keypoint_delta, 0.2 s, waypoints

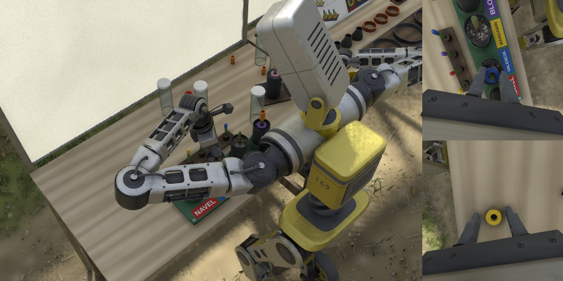R 378 1237 1122, -19 95 -23, -77 0 64, 48. L -12 1097 847, 29 96 6, 18 0 -98, 27. Base. Camera 1261, -2 78 62, 100 3 0

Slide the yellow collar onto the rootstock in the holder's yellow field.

R500500500481501516518500485 L500527500499500504501500495 B500500500
